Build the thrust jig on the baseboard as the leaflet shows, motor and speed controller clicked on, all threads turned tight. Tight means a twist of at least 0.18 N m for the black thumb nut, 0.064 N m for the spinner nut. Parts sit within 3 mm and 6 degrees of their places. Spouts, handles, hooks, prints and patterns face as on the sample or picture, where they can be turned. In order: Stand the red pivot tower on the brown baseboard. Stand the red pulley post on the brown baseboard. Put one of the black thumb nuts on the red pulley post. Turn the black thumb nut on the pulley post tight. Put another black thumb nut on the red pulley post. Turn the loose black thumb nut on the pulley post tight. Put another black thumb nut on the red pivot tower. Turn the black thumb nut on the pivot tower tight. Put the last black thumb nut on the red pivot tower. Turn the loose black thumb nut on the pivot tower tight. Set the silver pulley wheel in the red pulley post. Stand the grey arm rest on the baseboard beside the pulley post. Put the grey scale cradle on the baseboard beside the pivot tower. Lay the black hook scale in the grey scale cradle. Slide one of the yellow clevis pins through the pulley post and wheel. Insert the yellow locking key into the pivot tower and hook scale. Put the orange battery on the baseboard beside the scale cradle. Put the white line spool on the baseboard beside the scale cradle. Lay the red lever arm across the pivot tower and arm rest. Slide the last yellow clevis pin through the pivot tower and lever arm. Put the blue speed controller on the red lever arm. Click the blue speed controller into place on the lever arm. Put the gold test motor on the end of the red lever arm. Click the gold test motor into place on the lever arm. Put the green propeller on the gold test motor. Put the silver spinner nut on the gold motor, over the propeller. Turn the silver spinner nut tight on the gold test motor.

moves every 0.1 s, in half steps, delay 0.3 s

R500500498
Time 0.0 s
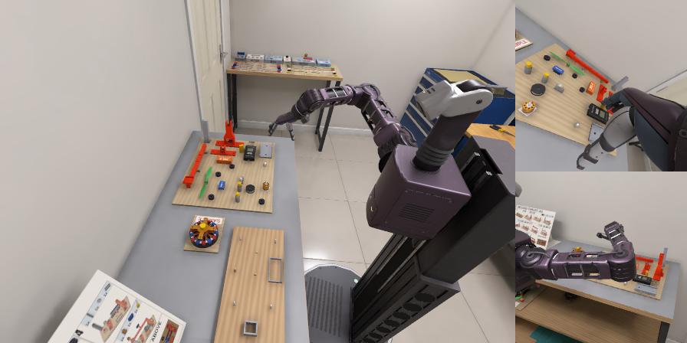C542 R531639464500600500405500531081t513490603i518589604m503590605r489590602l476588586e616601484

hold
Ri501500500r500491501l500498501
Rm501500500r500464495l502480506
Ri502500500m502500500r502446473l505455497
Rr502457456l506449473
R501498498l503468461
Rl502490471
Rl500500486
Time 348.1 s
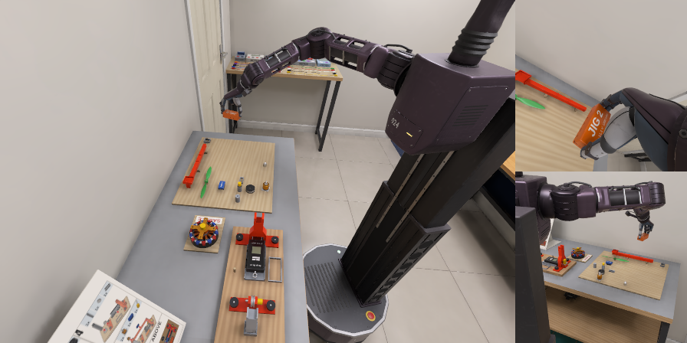C542 R477624485500600500406500534067t513500605i520580607m505579605r492535547l482535542e560555495

hold
hold
hold
B500501500
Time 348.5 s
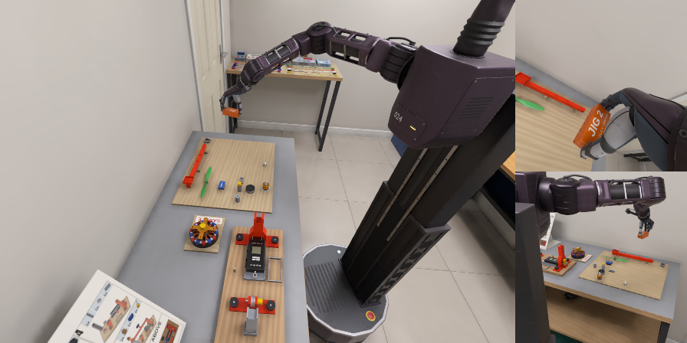C542 R477622485500600500406500534067t513500605i520580607m505579605r492535547l482535542e560552494

B501505501
B502512503
B504520505
B505527506
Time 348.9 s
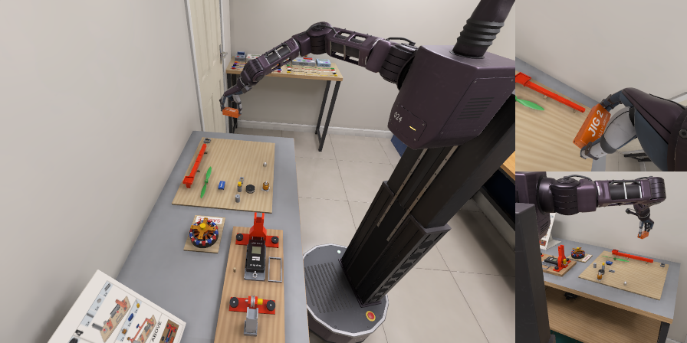C542 R477622484500600499406500534067t513500605i520580607m505579605r492535547l482535542e560552494

B506533508
B507539509
B509546511
B510551512
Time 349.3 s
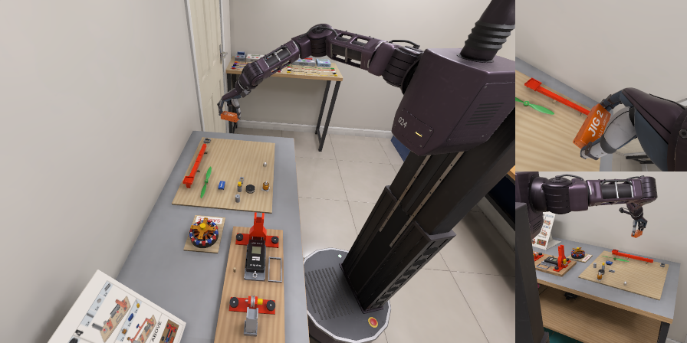C542 R476622473500600499405500533067t512500605i520580607m505579605r492535547l482535542e559552486

B510556514
B511561515
B512565515
B513568516
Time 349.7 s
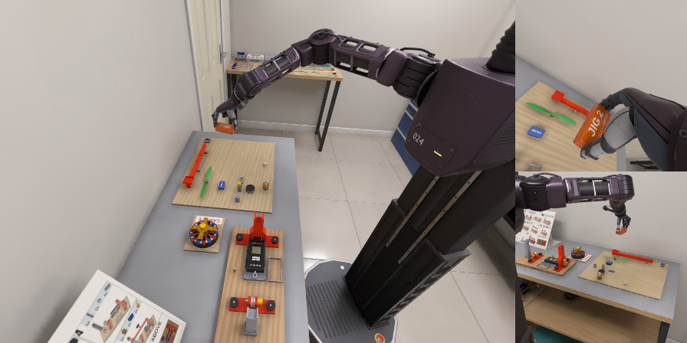C542 R474622448500600499404500529067t512500605i520580607m505579605r492535547l482535542e556552464

Rt501519500i499494501r499501500 B512570517
B513573518
B513573517
B514574518
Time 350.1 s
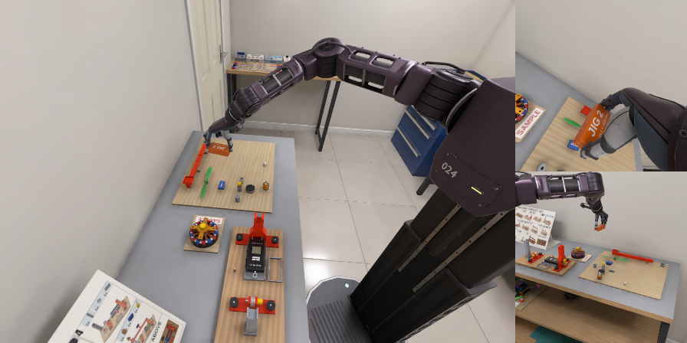C542 R472622412500600500403500525067t513500605i520580607m505579605r492535547l482535542e554552434

B513573517
B513571517
B512571517
B512568516
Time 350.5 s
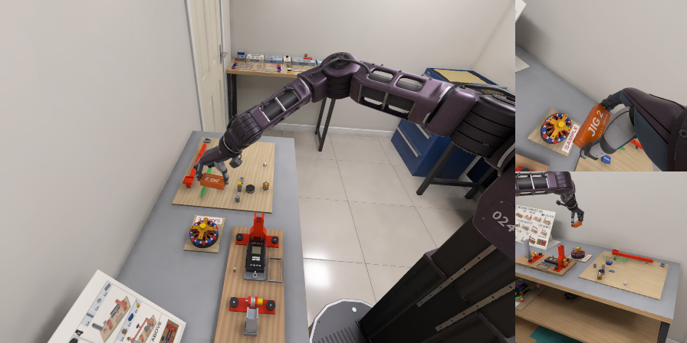C542 R473622372500600500402500520067t513499605i519580607m505579605r491536547l482535542e553552398

B512565515
B511561514
B510557514
B510551513
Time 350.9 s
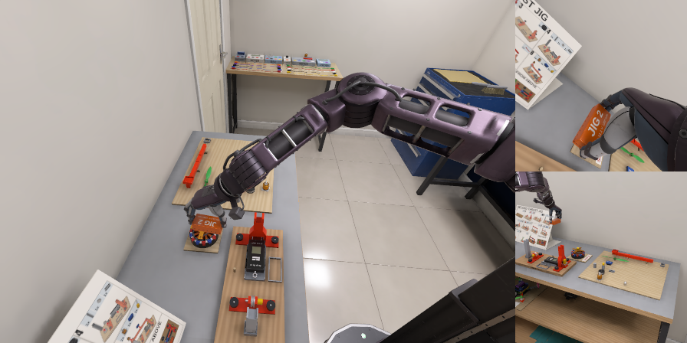C542 R475622335500600500401500515067t513499605i519580607m505579605r491536547l481535542e554552364

B509545511
Rt499519500i500495501 B508540509
B506532507
B505526506
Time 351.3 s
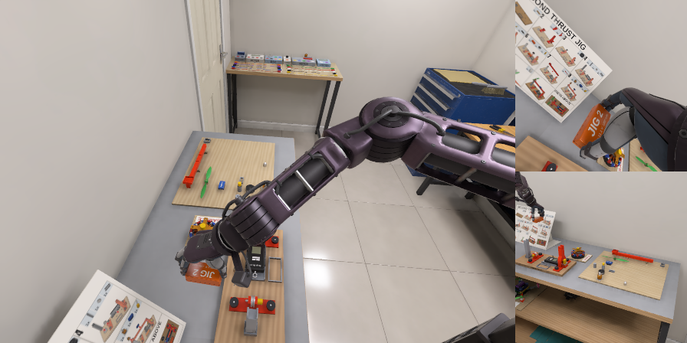C542 R478622304500600500401500511067t513499605i519580607m505579605r491536547l481535542e556552336

B503519505
B502512503
hold
hold
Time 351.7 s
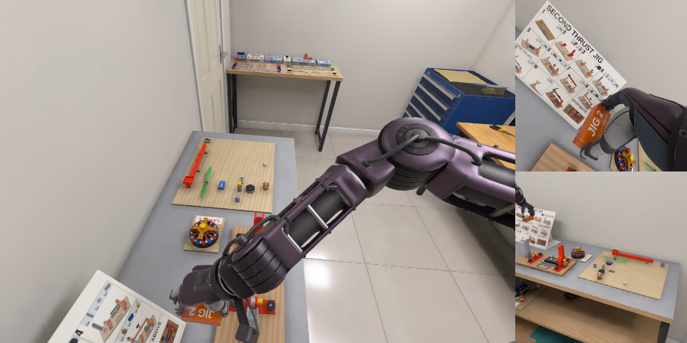C542 R480622288500600500400500509068t513499605i519580607m505579605r491536547l481535542e558552320

hold
R515506517500510500500
R529516532500520500500e517516527
R541526547500532500500
